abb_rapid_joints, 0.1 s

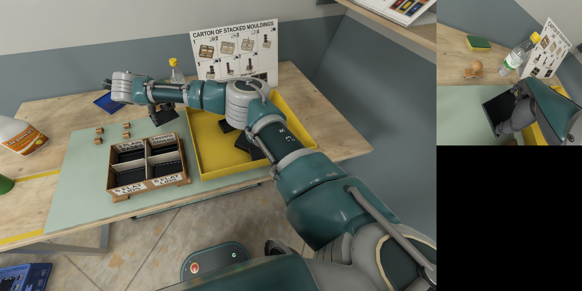R joints 80 3 -88 67 43 -95 102, 648 65 97, 1 -1 -100, 79 -61 1, 55, tips 14 -2 125, 13 94 126, 6 43 74, -10 41 66, -21 39 59. Torso joints 649. Base. Camera 124 -20 579, 54 -15 -83, -26 -97 0
MoveAbsJ [80.0,2.7,-88.3,67.1,43.4,-95.3,101.6], vmax, fine, tool0;
g_MoveTo 55.0;
Set_thumb [13.8,-1.6,125.1];
Set_index [13.0,93.5,125.8];
Set_middle [6.3,43.3,74.5];
Set_ring [-10.2,40.5,66.1];
Set_little [-21.0,39.4,59.3];
Set_torso [648.9];
Set_base [0.0,0.0,0.0];

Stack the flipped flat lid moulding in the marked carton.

MoveAbsJ [82.4,9.4,-87.3,76.9,45.2,-87.8,87.6], vmax, fine, tool0;
g_MoveTo 65.9;
Set_thumb [14.4,-8.3,123.7];
Set_index [12.7,100.9,124.2];
Set_middle [6.3,43.3,74.9];
Set_ring [-10.3,40.9,66.1];
Set_little [-20.7,39.4,59.4];
Set_base [0.1,-0.1,0.0];
